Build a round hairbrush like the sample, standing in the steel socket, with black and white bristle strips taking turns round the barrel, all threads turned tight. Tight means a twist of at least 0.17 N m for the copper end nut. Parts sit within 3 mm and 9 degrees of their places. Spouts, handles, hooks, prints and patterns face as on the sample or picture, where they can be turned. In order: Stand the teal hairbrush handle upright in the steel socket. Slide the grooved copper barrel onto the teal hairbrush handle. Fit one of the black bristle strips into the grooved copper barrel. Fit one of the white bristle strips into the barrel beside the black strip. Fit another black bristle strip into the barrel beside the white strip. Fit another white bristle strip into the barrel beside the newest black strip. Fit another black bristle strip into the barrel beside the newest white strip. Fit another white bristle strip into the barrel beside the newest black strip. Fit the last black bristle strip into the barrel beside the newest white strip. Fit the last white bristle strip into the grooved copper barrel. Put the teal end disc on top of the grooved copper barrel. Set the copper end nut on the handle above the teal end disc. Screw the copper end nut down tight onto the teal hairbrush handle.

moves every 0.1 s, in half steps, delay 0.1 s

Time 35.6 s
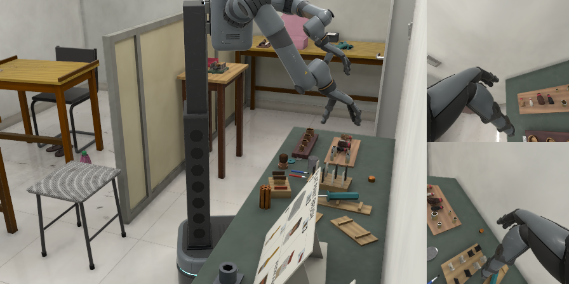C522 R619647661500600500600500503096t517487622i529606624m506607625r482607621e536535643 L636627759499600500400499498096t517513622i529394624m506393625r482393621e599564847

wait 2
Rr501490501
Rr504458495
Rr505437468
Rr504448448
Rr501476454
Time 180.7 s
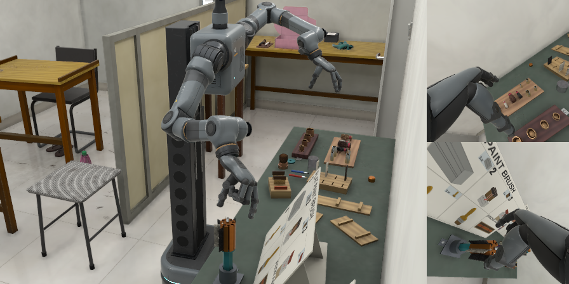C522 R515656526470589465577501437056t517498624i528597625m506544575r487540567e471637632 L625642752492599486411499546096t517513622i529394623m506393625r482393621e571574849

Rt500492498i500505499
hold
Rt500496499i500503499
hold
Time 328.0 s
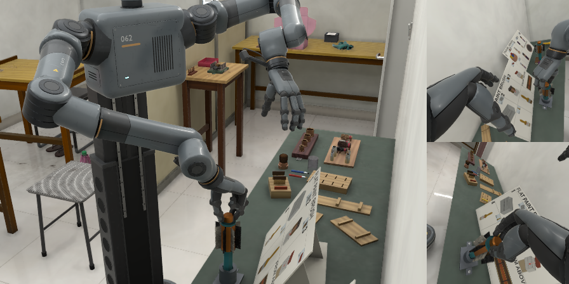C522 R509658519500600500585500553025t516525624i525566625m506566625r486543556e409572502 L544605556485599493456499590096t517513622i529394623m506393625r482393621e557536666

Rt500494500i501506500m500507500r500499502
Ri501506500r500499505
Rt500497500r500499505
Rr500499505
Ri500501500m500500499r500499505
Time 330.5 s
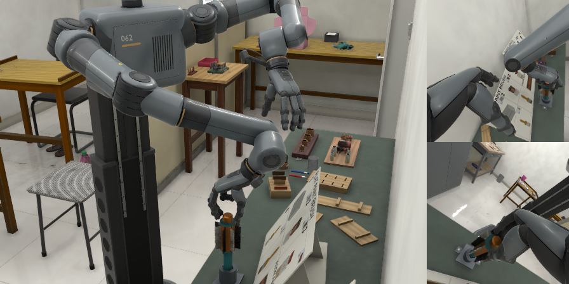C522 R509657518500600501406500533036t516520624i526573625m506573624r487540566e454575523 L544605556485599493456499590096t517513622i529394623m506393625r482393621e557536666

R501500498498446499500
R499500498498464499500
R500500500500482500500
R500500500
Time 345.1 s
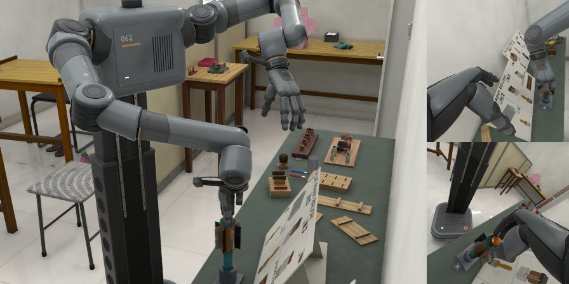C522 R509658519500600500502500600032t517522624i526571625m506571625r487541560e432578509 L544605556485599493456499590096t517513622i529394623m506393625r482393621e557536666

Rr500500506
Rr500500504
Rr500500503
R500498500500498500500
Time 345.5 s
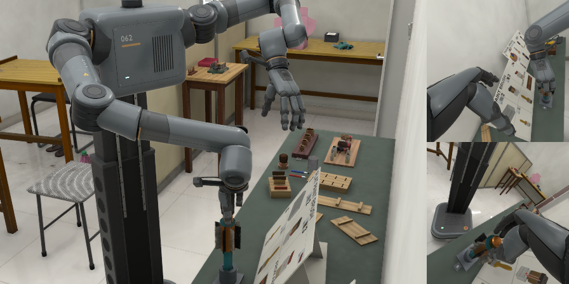C522 R509658519500600500502500600036t517520624i526573625m506573625r487540566e432578509 L544605556485599493456499590096t517513622i529394623m506393625r482393621e557536666

R500498500500488500500
R500498500500478500500
R500498500500462500500
R500500500500448500500
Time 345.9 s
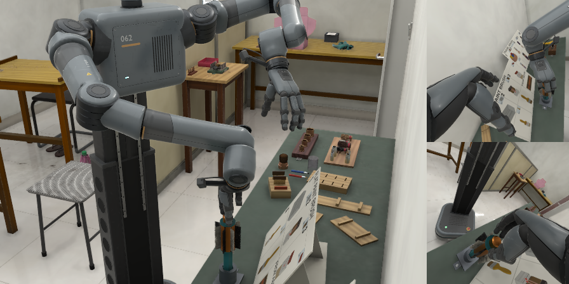C522 R509657518500600500484500599036t517520624i526573625m506573625r487540567e437578511 L544605556485599493456499590096t517513622i529394623m506393625r482393621e557536666

R500500500500436500500
R500500500500430500500e558490536
R502500501498434501500
R500500500498442501500
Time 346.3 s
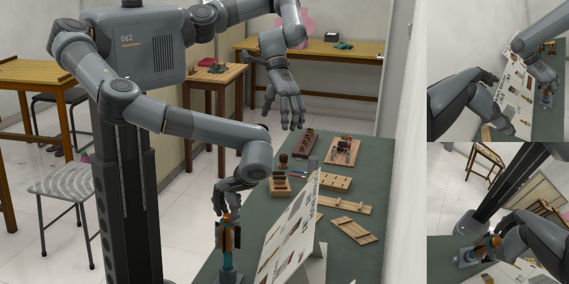C522 R509658518500600500439500579036t517520624i526573625m506573625r487540567e449577519 L544605556485599493456499590096t517513622i529394623m506393625r482393621e557536666

R500500500500456500500
R498500499500470500500
hold
R500500500500496500500
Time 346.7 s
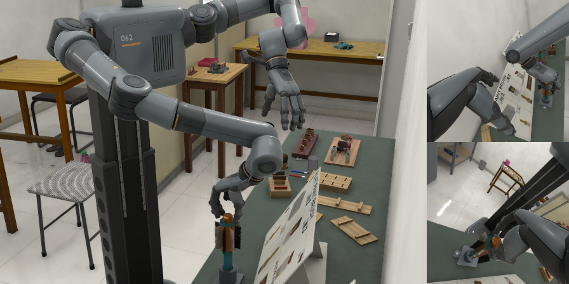C522 R509658518500600500422500562036t517520624i526573625m506573625r487540567e452577522 L544605556485599493456499590096t517513622i529394623m506393625r482393621e557536666

hold
hold
Rt500503500i500498500m500497500
Rt500506500i500495500m500495500
Rm500495500
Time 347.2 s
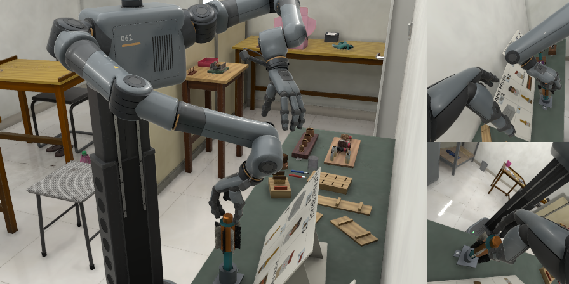C522 R509658518500600500421500562034t517522624i526572625m506572625r487540567e452577522 L544605556485599493456499590096t517513622i529394623m506393625r482393621e557536666

Rt500505500i500495500m500495500
Rt500504500i500495500m500495500
Rt500504500i500495500m500495500
Rt500499500i500495500m500497500
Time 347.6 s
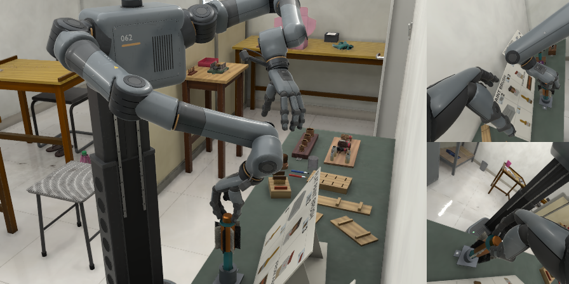C522 R509658518500600500421500562023t517527624i525566625m506566625r487540567e452577522 L544605556485599493456499590096t517513622i529394623m506393625r482393621e557536666

Rt501504499i500499500m500499499
Rt501510497i500498499m500497498r500500498
Rt502516496i500496498m500495498r500500497
Rt501514496i500494498m500494498
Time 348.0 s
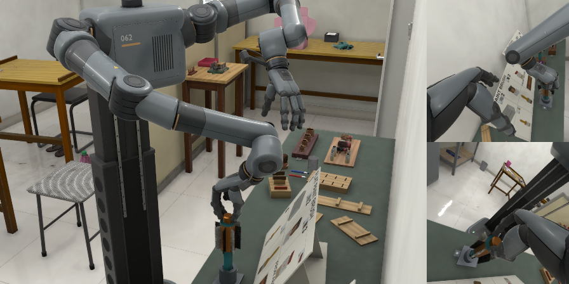C522 R509658518500600500422500562021t517527624i525565625m506565625r487540566e452577522 L544605556485599493456499590096t517513622i529394623m506393625r482393621e557536666

Rt501513497r500500497
Rm500493498r500500497
hold
R500500500500502500500r500500497
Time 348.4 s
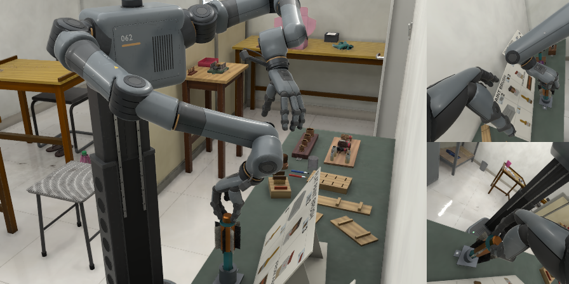C522 R509658518500600500422500562020t517529623i525565624m506565625r487540562e452577522 L544605556485599493456499590096t517513622i529394623m506393625r482393621e557536666

R500500500500514500500
R500500500500530500500
R498500501500548500500r500501498e474498475
R498500501500560500500
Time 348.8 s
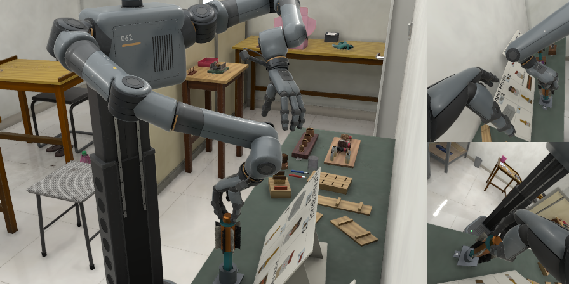C522 R509658518500600500432500574020t517529623i525565624m506565625r487540559e449577519 L544605556485599493456499590096t517513622i529394623m506393625r482393621e557536666

R498500499500552500500
R498500499500538500500r500501498
R499500502501520498500
hold
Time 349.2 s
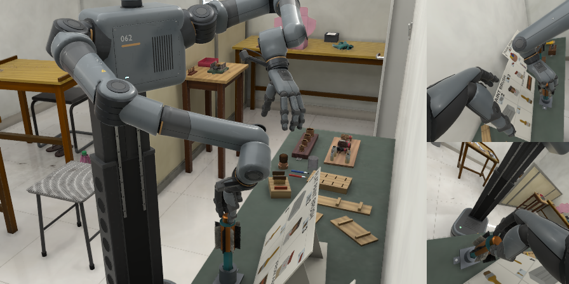C522 R509658518500600500462500592020t517529623i525565624m506565625r487542557e443578515 L544605556485599493456499590096t517513622i529394623m506393625r482393621e557536666

R500500500500500500500
hold
R500500500500500500500t502516496i499492498m500492497r500500501
R500500500500506500500t503528490i499486496m500486494
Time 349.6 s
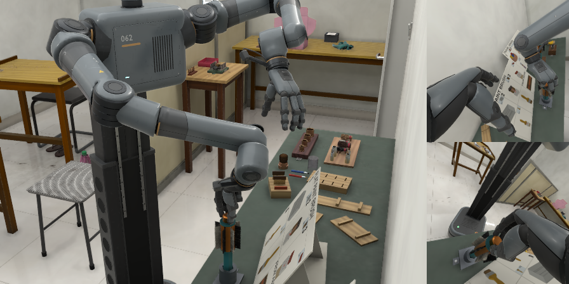C522 R509658518500600500463500593020t517529623i525565624m506565625r486542556e443578515 L544605556485599493456499590096t517513622i529394623m506393625r482393621e557536666

R500500500500516500500t505537483i498481493m500482491
R499500502500526500500m500482491
R499500502500536500500t505537483i498480493m500481491
R498500501500544500500r500501499e459498477
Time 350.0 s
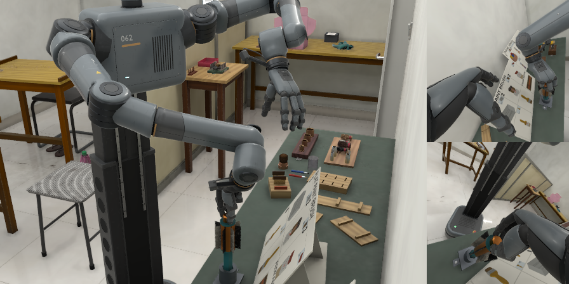C522 R509658519500600500477500597018t517530623i525564624m506564624r487542557e438578512 L544605556485599493456499590096t517513622i529394623m506393625r482393621e557536666

R498500501500550500500
R500500500501552498500
R500500500501552498500
R499500502500552500500e448496480
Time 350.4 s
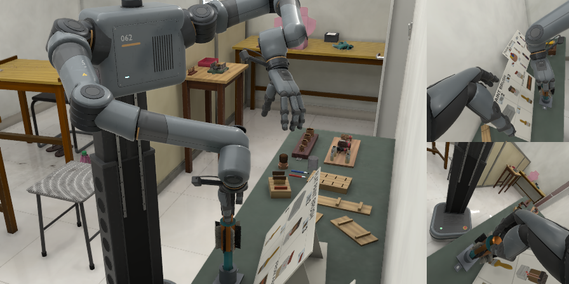C522 R509658519500600499515501599018t516530623i525564625m506564624r486543556e427578507 L544605556485599493456499590096t517513622i529394623m506393625r482393621e557536666

R499500502500550500500
R500500500501546498500
R500500500501540498500
R499500502500530500500
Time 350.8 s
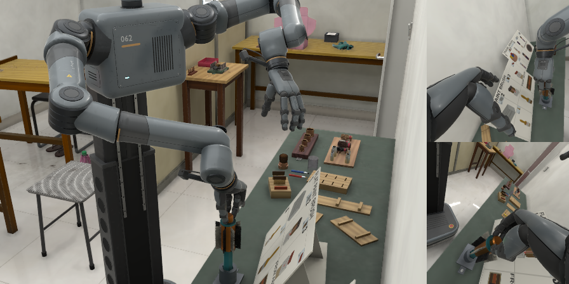C522 R509658519500600500546501589018t515530623i525564625m506564624r486543556e419578505 L544605556485599493456499590096t517513622i529394623m506393625r482393621e557536666

R499500502500520500500
hold
hold
R502500501500502500500t508538482
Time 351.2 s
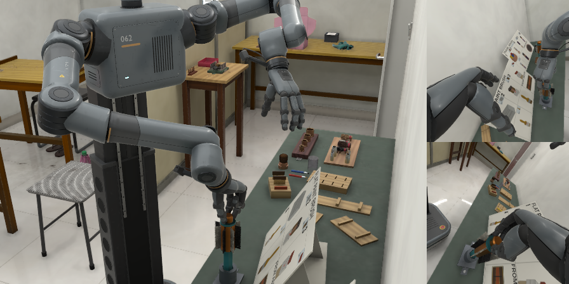C522 R509658519500600500560500580018t515530623i525563625m506564624r486543556e415577504 L544605556485599493456499590096t517513622i529394623m506393625r482393621e557536666

hold
hold
R499500502500506500500
R499500502500514500500
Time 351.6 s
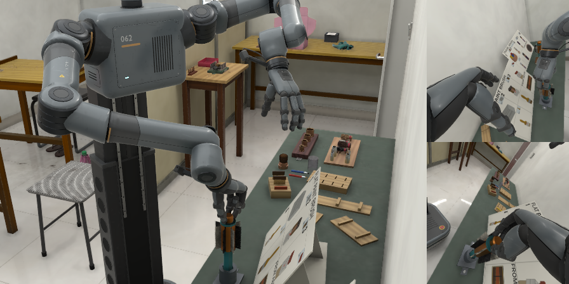C522 R509658519500600500561500579018t515530623i525563625m506564624r486543556e415577504 L544605556485599493456499590096t517513622i529394623m506393625r482393621e557536666

R500500500500524500500e485488493
R500500500500532500500
R500500500500540500500
R500500500500544500500
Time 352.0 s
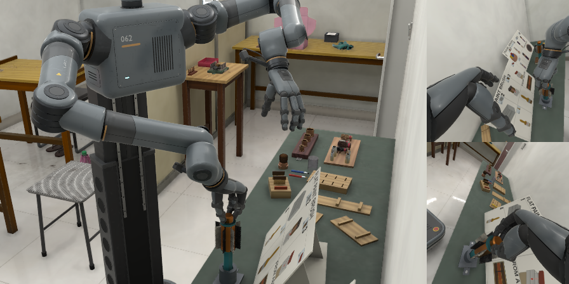C522 R509658519500600500573500569018t515530623i525563625m506564624r486543556e412575503 L544605556485599493456499590096t517513622i529394623m506393625r482393621e557536666

R502500501500540500500
R502500501500536500500t510538482
R502500501501528498500
R502500501501520498500
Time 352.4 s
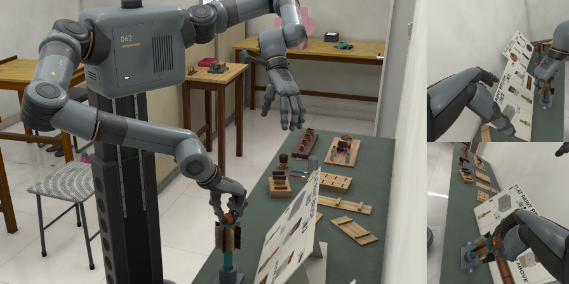C522 R509658519499600500591501542018t514529623i525563625m506564624r486543556e406575502 L544605556485599493456499590096t517513622i529394623m506393625r482393621e557536666

hold
hold
hold
R502500501500512500500
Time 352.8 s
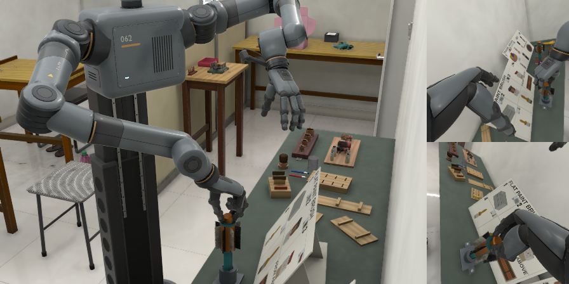C522 R509658519500600500593500537018t515529623i525563625m506564624r486543556e405576502 L544605556485599493456499590096t517513622i529394623m506393625r482393621e557536666

R502500501500522500500
R500500500500532500500
R500500500500540500500
R502500499500536500500
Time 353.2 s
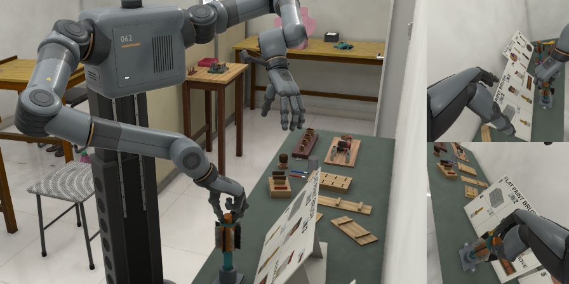C522 R509658519500600500598500520018t514529623i525563625m506565625r486543556e401582505 L544605556485599493456499590096t517513622i529394623m506393625r482393621e557536666

R501500498498526499500
R501500496498516499500
Rt510538482m500478490
hold
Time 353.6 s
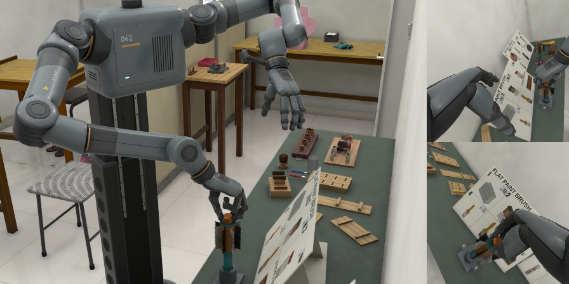C522 R509658520500600500600500504017t515530623i525561624m506565625r486543556e399586507 L544605556485599493455499590096t517513622i529394623m506393625r482393621e557536666

hold
hold
R501500496500506500500
R501500496500514500500
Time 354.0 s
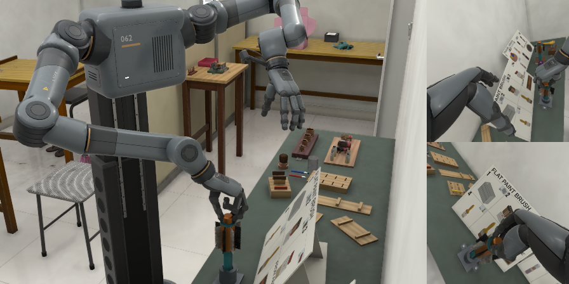C522 R509658520500600500600500504017t516529623i525561624m506565625r486543556e399586507 L544605556485599493455499590096t517513622i529394623m506393625r482393621e557536666

R501500496500524500500
R499500496500530500500
R499500496500526500500
R499500496499518502500
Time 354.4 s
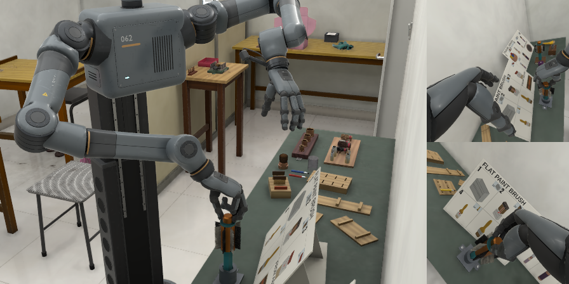C522 R509658520501600500599499485017t515530623i525561624m506565625r486543556e397592510 L544605556485599493456499590096t517513622i529394623m506393625r482393621e557536666

R499500496499510502500t512538481i499484493
hold
hold
Rt506521493i499492497m500488495
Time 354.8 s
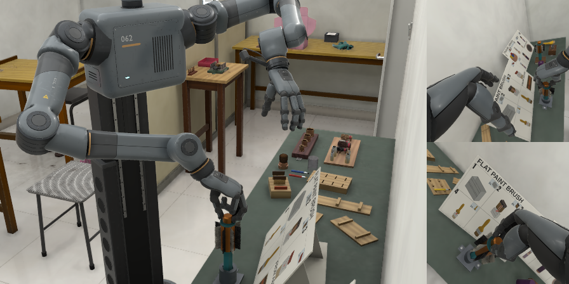C522 R509658520500600500598500482017t515530623i525561624m506565625r486543556e398593511 L544605556485599493456499590096t517513622i529394623m506393625r482393621e557536666

Rt499500500i500499500m500499500
Rt499499500i500501500m500501500
R499500496500502500500t500499500i500502500m500501500
Rt500499500i500502500m500502500
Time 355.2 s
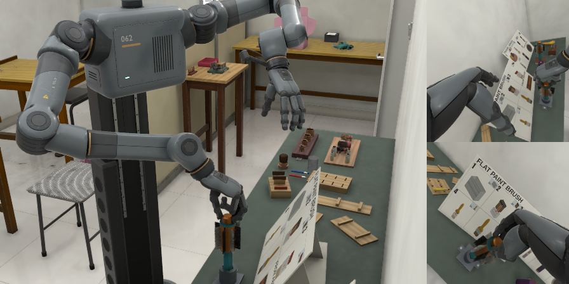C522 R509658519500600500598500481022t514526624i525563624m506567625r486543556e398593511 L544605556485599493456499590096t517513622i529394623m506393625r482393621e557536666

Rt500499500i500502500m500503500
Rt501492499i501509500m500508499r500498504
Rt502492500i501512500r500497506
Rt502494500i501509500m500504499r500497507
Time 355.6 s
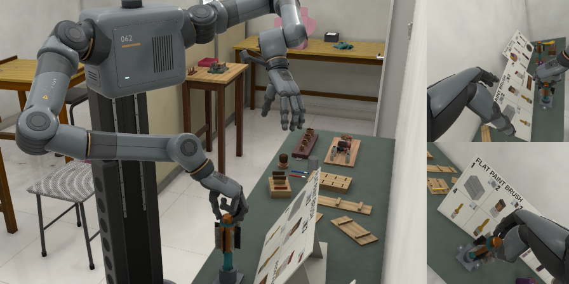C522 R509658519500600500598500481035t515521623i526571624m506574625r487541560e397593511 L544605556485599493456499590096t517513622i529394623m506393625r482393621e557536666

Rt502498500i500503500r500499506
R500500500t501500500r500500504
Rr500500503
hold
